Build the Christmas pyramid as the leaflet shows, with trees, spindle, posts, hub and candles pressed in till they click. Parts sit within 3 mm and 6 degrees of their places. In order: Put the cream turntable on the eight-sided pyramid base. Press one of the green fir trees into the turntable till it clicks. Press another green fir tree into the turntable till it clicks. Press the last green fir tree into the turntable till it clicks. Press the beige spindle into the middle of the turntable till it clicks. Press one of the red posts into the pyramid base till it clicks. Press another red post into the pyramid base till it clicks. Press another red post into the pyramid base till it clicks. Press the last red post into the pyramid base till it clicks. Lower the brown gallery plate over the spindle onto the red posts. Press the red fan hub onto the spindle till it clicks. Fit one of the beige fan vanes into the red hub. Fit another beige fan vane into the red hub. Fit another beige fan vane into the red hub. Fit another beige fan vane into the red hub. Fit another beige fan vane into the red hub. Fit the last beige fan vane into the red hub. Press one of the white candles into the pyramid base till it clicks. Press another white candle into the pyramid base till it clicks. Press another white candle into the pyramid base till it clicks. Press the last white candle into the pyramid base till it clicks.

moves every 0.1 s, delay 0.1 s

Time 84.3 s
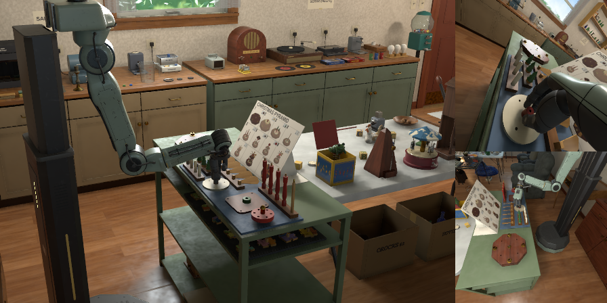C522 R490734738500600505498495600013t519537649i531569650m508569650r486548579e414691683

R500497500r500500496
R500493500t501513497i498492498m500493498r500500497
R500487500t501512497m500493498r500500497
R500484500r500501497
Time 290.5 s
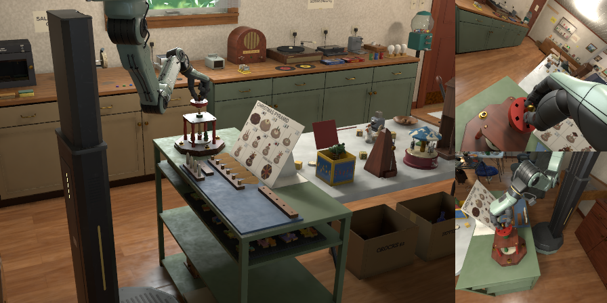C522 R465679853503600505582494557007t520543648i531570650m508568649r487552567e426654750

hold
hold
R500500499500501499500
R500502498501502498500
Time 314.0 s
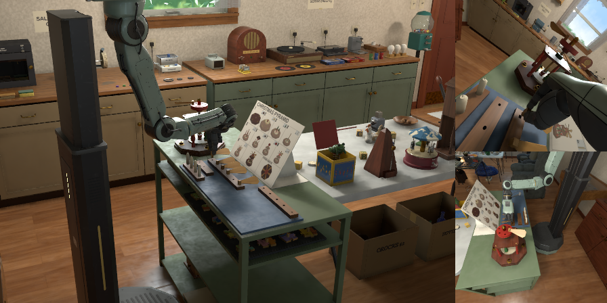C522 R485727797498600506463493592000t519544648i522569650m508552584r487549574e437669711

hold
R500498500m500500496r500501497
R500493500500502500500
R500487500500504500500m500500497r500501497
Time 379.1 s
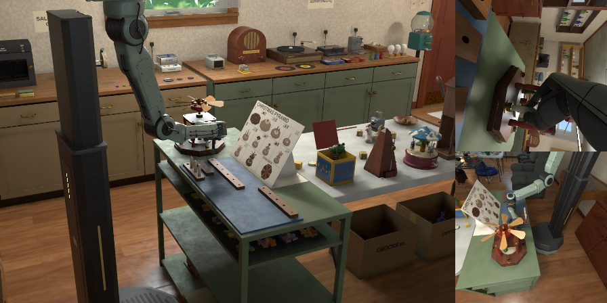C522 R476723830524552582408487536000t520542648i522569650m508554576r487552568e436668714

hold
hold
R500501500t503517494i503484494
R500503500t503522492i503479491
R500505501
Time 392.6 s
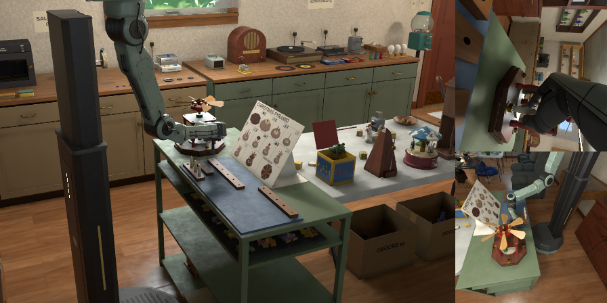C522 R476724830524553581408486536007t519537649i521575650m508552590r487548580e436668715

Rt500504500i500495500
Rt500504500i501495500
Rt500504500i501494500
Rt500501499i500497499
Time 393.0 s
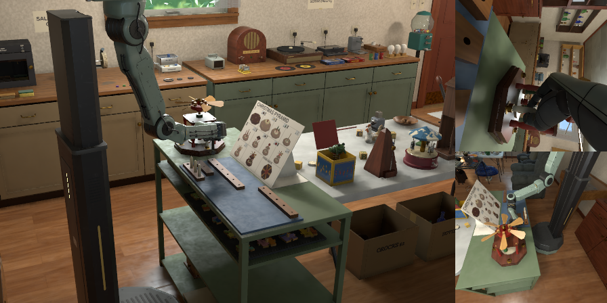C522 R476724830524553581408486536001t519541649i521571651m508552590r487548580e436668715

Rt501505498i501494497m500500498r500500498
Rt501509497i501491496m500500496r500500496
Rt501511497
Rm500500496r500500496
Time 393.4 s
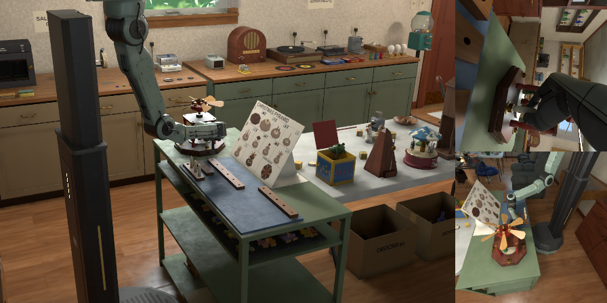C522 R476724830524553581408486536000t520542648i522568649m508552587r487548577e436668715

Ri501491497m500500496r500500497
Rm500500496r500500497
Rm500500496r500501497
Rt501510497m500500496r500501497
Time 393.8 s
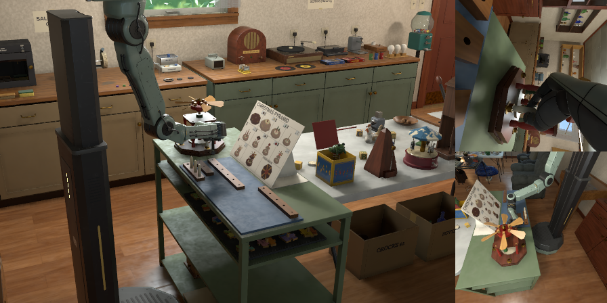C522 R476724830524553581408486536000t520542648i522569650m508552582r487549573e436668715

Rr500501497
R500501500t502516495i503485495m500500497r500501497
R500503500t503521492i504480492m500501497
R500505500r500501498
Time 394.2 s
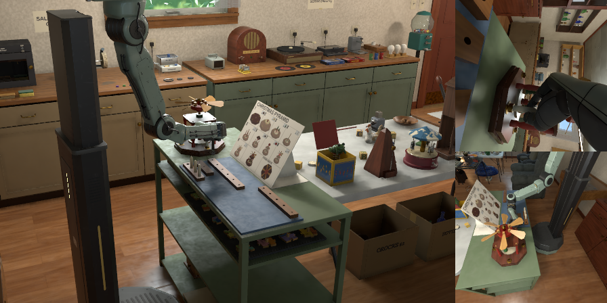C522 R476724830524553581408486536000t519543648i522569650m508553578r487550569e436668715

R500507500t503520493i503479492m500501498r500501499
R500509500
R499509499t504516494i502480492
R499510498
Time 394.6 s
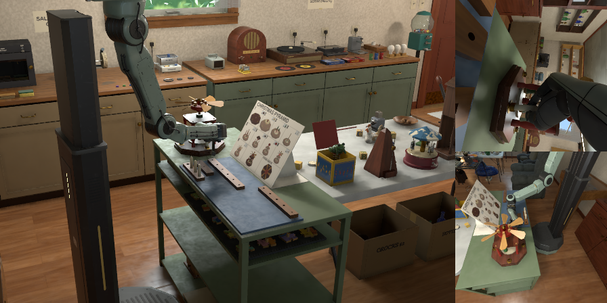C522 R477725831525552582408486536000t517548646i523566649m508554576r487551568e437668716

R498511498t507515495
R498511497
R498511496
R497510495
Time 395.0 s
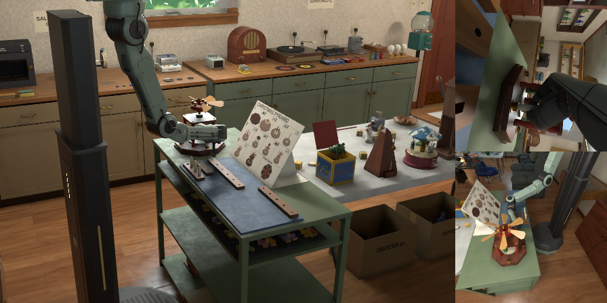C522 R477727831525552582408486537000t516550646i522564648m508554576r487551568e438667717

hold
Rt509513495i503483493
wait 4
Rt510513495
hold
hold
R497503496
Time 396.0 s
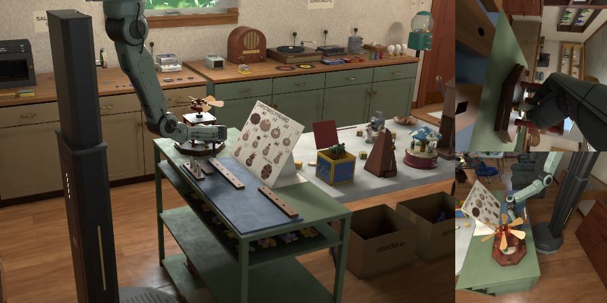C522 R477728832525552582408486537000t517550646i522564649m508554576r487551568e438667717

R497500496t508510497i502487495
R497500496t502504499i501496499
Rt499500500i500501500
Ri500501500
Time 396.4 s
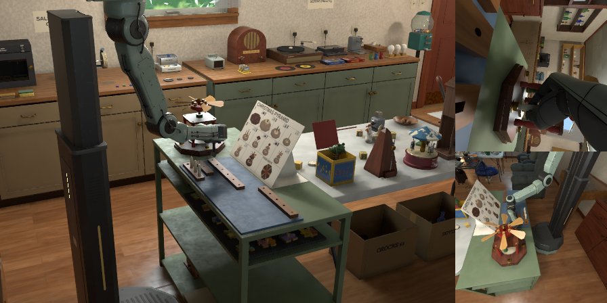C522 R477727832525553581408487537000t517549646i522564649m508554576r487551568e438667717

Rt500500499i500501499
Rt501500499
Rt501498499i500502499
Rt502492500i499508500m500499503r500499503
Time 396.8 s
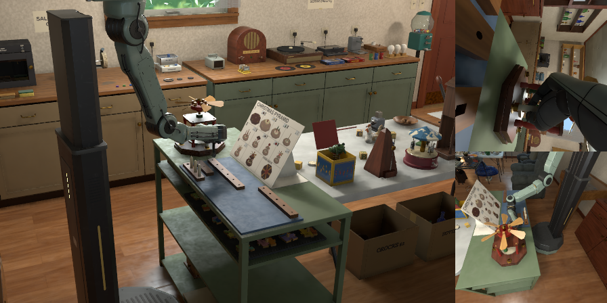C522 R477727831525553581408487537000t516547646i522567649m508554576r487551568e438667717

Rt503488502i498511501m500500505r500499506
Rt504487503i498510502m500499509r500499506
Rt502494502i499505501m500499508r500499507
R500498499t501499501i500501501m500501505r500499506
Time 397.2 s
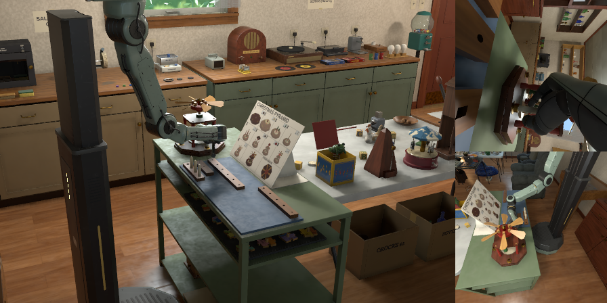C522 R476727831524553581408486536010t519536648i521577649m508553581r487550573e438667716

R499495498i500499500m500500503r500499505
R499494497m500500503
R499495497m500499504
R499497499
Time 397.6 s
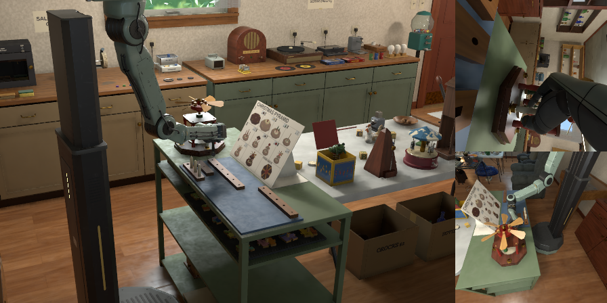C522 R476726830524553581408487536011t520535649i521578650m508552587r487549579e437668715

hold
hold
R500500500
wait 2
Rt500504500i500497500
R501500500t500505500i501495500
Rt500505500
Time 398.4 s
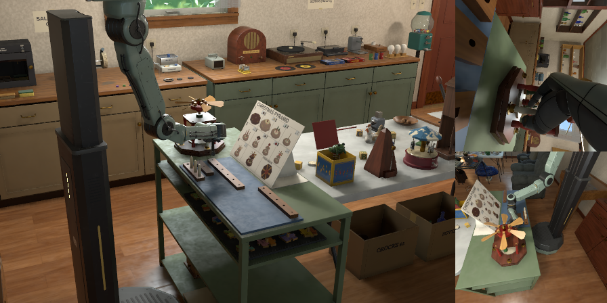C522 R476725829524553581408486536010t520535649i521577650m508552590r487549579e436668715

Rt500505500i501495500
Rt500504500i500495500
Rt500504500i500495500
Rt500505498i500494498m500500499
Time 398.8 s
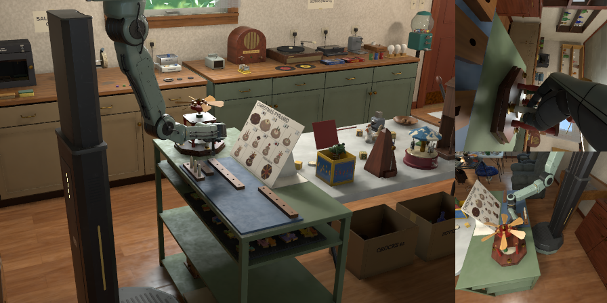C522 R476725830524553581408486536001t520541649i521572650m508552590r487549579e436668715

Rt502519493i503482493m500500497r500500497
Rt503530487i505471486m500499496
Rt504534485i506469485m500500496r500500496
Ri506468485m500500496r500500497
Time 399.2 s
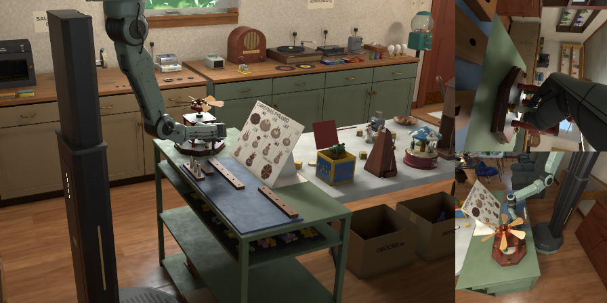C522 R476725830524553581408486536000t520543648i522569650m508552588r487549578e436668715

R500502500m500500496r500500497
R500504500m500500496r500500497
R500506500m500500496r500500497
R500507499i506468484m500500496r500501497
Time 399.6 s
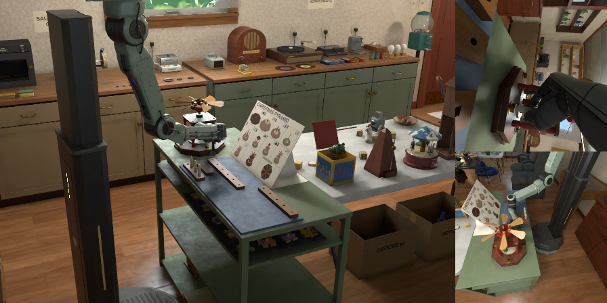C522 R476725830524553582408486536000t519544648i522569650m508552583r487549574e437668715

R500509499
R500511500t506531486m500501497r500501497
R500512500
R500513499t508529487m500501498r500501498
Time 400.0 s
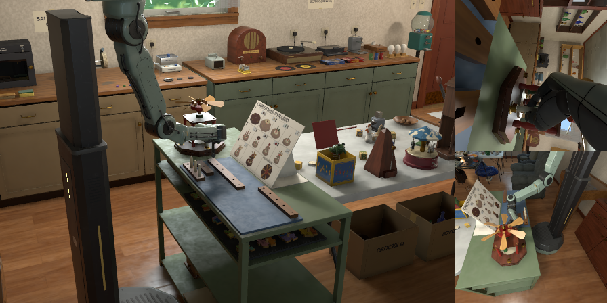C522 R476726830525552582408486536000t517546647i522570650m508552579r487550571e437668716

R499514500t507529487m500501498r500501498
hold
R501501501500500500500
hold
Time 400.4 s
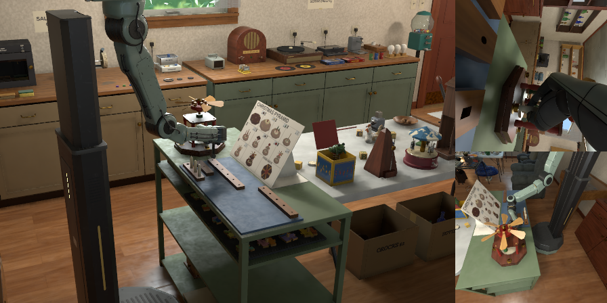C522 R477728830525551582408486537000t513549646i522569650m508554576r487551567e438667716

R500499498
hold
hold
hold
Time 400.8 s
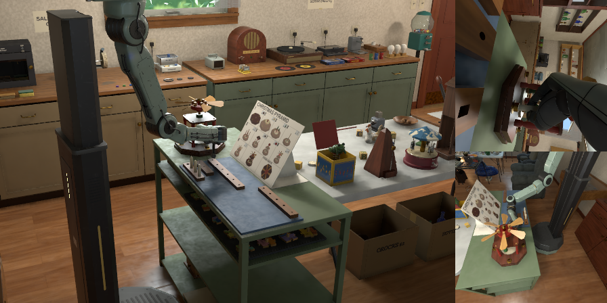C522 R477727831525551582408485536000t515549646i523568649m508554575r487551567e438667716

R500500500500500500500
hold
Ri504471486r500501500
hold
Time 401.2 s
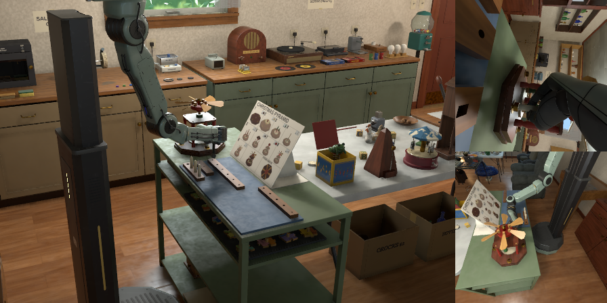C522 R477727831524551582408485537000t515549646i523566649m508554575r487551567e438667717

R500500500500500500500
hold
Rt506527488i504472486
hold
Rt505523490i503476489
Rt503509497i502490496
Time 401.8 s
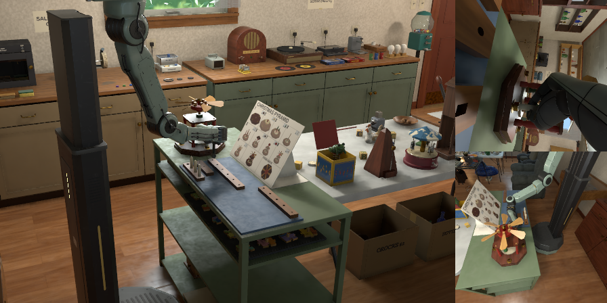C522 R477728832524551582408485537000t515551645i522565648m508554575r487552567e438667717

Rt501499500i501500500
Ri500501500
Rt501499500
Rt501499500i500500499
Rt501498500i500501500
Rt501492501i499506500m500499503r500499502
Rt503488502i498509501m500498508r500497507
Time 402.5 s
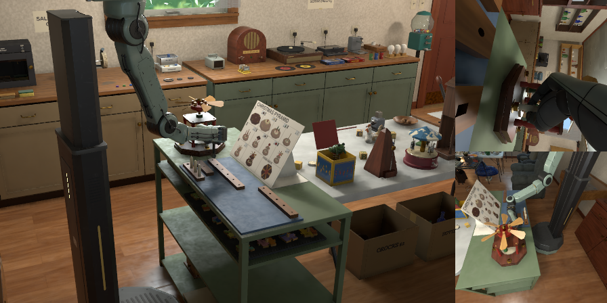C522 R477728831525551582408485537000t516547646i523569649m508554575r487552567e438667717

Rt504487502i498509501m500498509r500497508
R500499499t503493502i499504501m500498506r500498508
R498498493t501498501i499501500m500501506r500500506
R496497486499500499500i499500500r500500504
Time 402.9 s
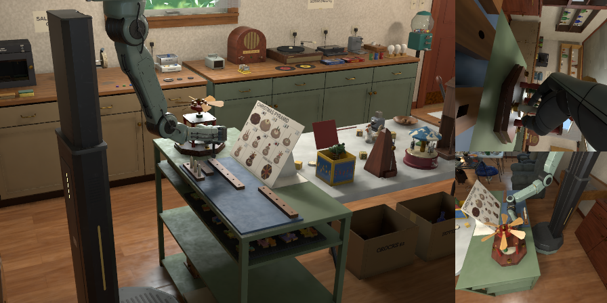C522 R477727831524551582408485537011t519534648i521578650m508551584r487548576e438667717

R495495483m499501504
R495493484500501500500
R497488489499504500500t500499500
R499480494498509500500
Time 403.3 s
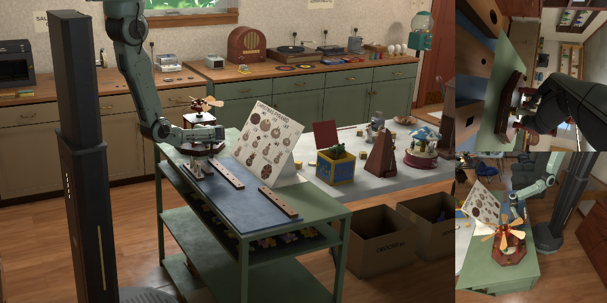C522 R475725824526552581409486538011t519535649i520578650m508552589r487549579e433670710

R498473496497513499500
R496468495497515499500
R495467494497517500500
R495469494497518500500
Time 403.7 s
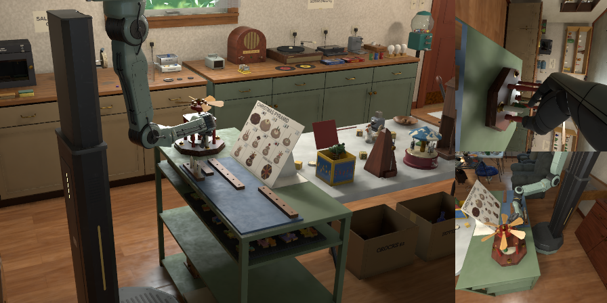C522 R475713821542556572418489556012t519534649i520578650m508552589r487549579e423672701

R494473495497517500500
R492477495498516500500
R491480495498516500500
R491483495498515500500
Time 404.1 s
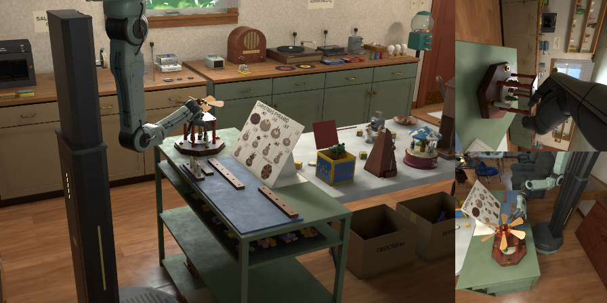C522 R473701818558559556435492576012t519534649i520578650m508552589r487549579e416673693

R491486495499514500500
R491489495499514500500
R490492495499514500500
R490494494499514500500
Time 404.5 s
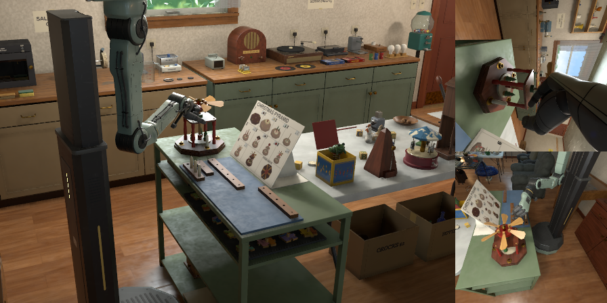C522 R469695815569560540453494588012t519534649i520578650m508552589r487549579e413673689

R490495494499514500500
R489497493499515500500
R488499492499516500500
R487503491500517500500
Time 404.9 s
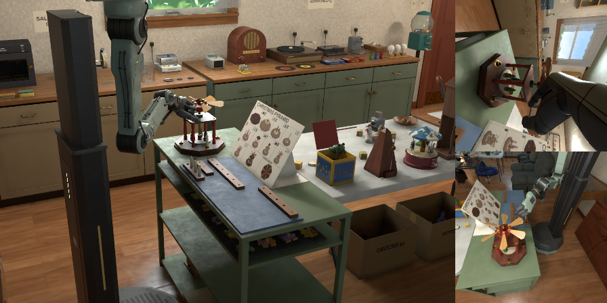C522 R464694811576561523474495596012t519534649i520578650m508552589r487549579e414673687

R486506490500518499500
R486509489500519499500
R486512488500519499500
R487516487500519499500
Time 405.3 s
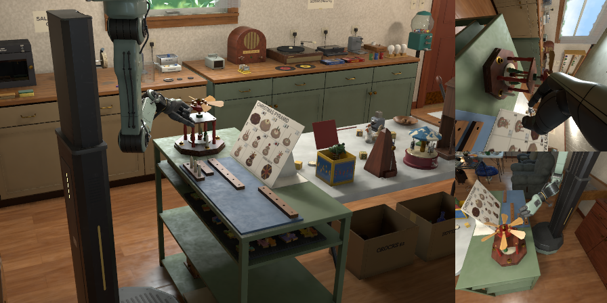C522 R459697805580560502501495600012t519534649i520578650m508552589r487549579e415673688

R488520486501519499500
R489523485501520498500
R491524483500520498500
R492526482500519498500
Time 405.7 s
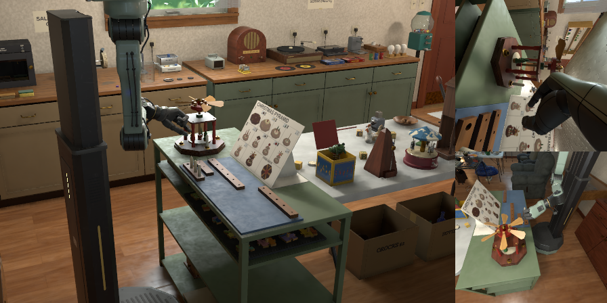C522 R454706798579558480529493595012t519534649i520578650m508552589r487549579e415673693

R494529481501519498500
R498530480501519497500
R501530479500519497500
R505529477500517497500
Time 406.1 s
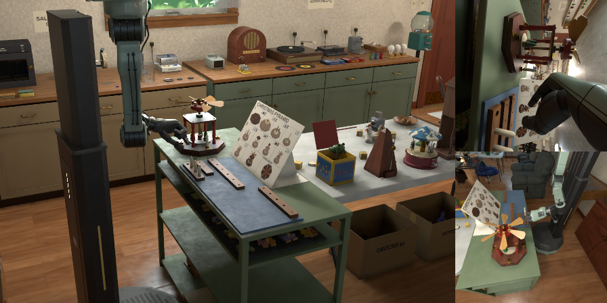C522 R452718788573555459555489583012t519534649i520578650m508552589r487549579e413672700

R509526477500515498500
R511518482500510499500
R509509488500504500500
R505504494
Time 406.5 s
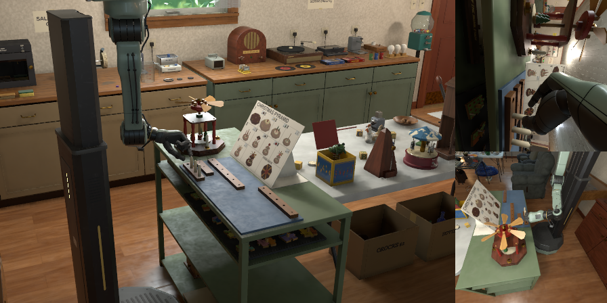C522 R455727779566553447569486571012t519534649i520578650m508552589r487549579e413672705

hold
hold
hold
hold
